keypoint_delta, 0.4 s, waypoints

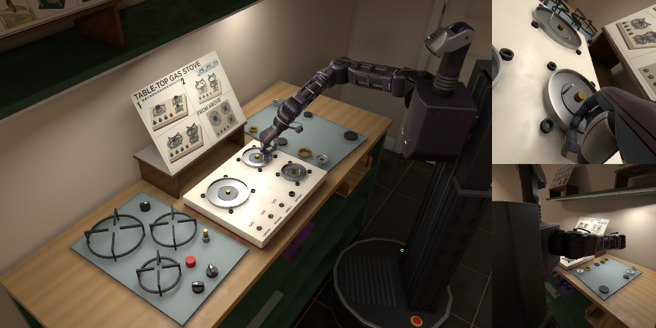R 86 1022 1307, -1 100 0, -92 -1 -39, 0, tips 15 30 91, 16 46 91, 6 38 53, -8 34 47, -18 35 43. Base. Camera 1873, 0 64 77, 100 0 0

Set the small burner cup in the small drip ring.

R500498499507501503494501497t500496500i499507500m500499508r500499506l500499505 B500500500
